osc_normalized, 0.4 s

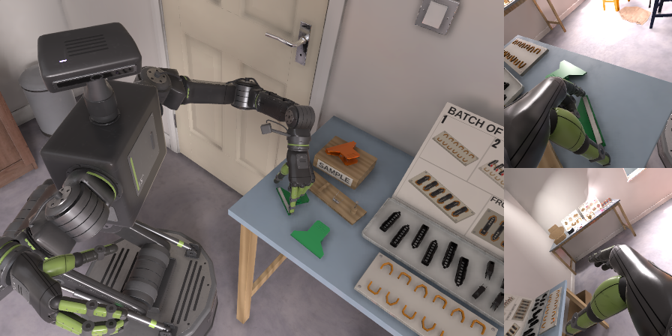R 224 -405 336, 85 46 -27, 49 -87 6, 96, tips 15 -12 123, 21 106 124, 4 106 125, -13 107 122, -28 104 102. L 455 72 20, -23 -12 -97, -47 88 0, 70, tips 15 11 123, 15 -104 124, 6 -43 74, -10 -40 66, -21 -39 59. Base. Camera 447 -649 892, -8 68 -73, 98 17 5

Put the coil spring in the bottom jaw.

[0.000, 0.000, 0.000, 0.000, 0.000, 0.000, -1.00, 0.000, 0.000, 0.000, 0.000, 0.000, 0.000, 0.000, 0.000, 0.000, 0.000, 0.000, 0.000, 0.000, 0.000, 0.000, -0.002, 0.004, 0.318, 0.000, 0.000, 0.000, -0.46, 0.000, 0.000, 0.000, 0.000, 0.000, 0.000, 0.000, 0.000, 0.000, 0.000, 0.000, 0.000, 0.000, 0.000, 0.000, 0.000, 0.000, 0.000]
